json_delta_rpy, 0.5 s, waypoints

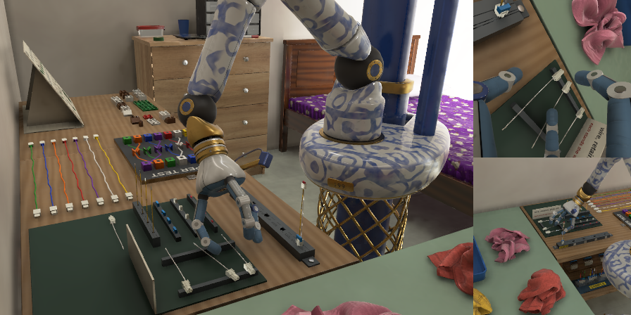R 543 -30 46, 35 60 -72, 93 -13 35, 74, tips 0 -52 147, 36 21 147, -36 21 147. Camera 1073 298 430, -79 -50 -36, -54 84 1

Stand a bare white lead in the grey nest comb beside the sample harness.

{"arm": {"position": {"x": 3.5, "y": 4.2, "z": -9.1}, "rotation": {"roll": 1.1, "pitch": -0.7, "yaw": -0.9}, "grip": 0.22, "thumb": {"thumb_x": 0.0, "thumb_y": 21.2, "thumb_z": 0.1}, "index": {"index_x": -20.5, "index_y": -12.3, "index_z": 0.1}, "middle": {"middle_x": 20.5, "middle_y": -12.3, "middle_z": 0.1}}}
